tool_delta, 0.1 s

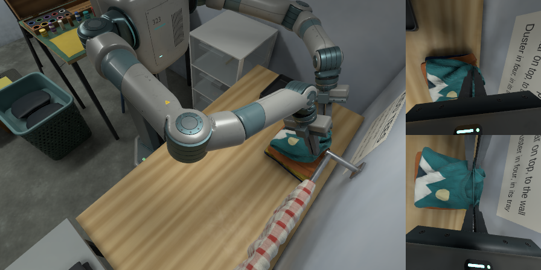R 387 660 396, 47 87 -17, 65 -47 -59, 4. L 458 667 498, 22 88 -41, 77 -42 -47, 6. Base. Camera 1608, 0 82 57, 100 0 0

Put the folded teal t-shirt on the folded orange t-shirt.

R497501519499500500498 L503504517499500499499 B500500500
